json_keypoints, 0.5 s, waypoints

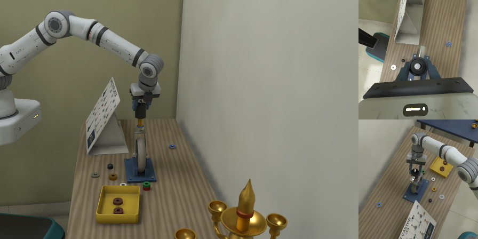R 674 -5 287, -24 43 -87, 87 50 1, 44. Camera 893 -1371 767, -4 93 -36, 100 7 6
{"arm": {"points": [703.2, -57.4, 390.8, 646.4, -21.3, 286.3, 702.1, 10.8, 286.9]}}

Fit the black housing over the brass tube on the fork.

{"arm": {"points": [702.6, -58.0, 365.3, 650.1, -19.3, 261.0, 697.2, 7.8, 261.5]}}
